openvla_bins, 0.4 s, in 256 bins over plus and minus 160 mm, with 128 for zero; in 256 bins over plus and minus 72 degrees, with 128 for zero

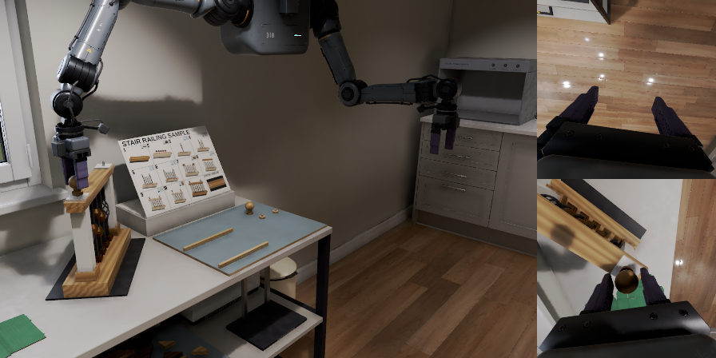R -510 7 1207, 0 95 30, 79 18 -59, 48. L 613 -109 1608, 0 95 30, 74 -20 64, 94. Camera 698, 0 -95 -30

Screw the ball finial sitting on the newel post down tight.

127 128 127 128 128 128 120 128 128 128 128 128 128 255
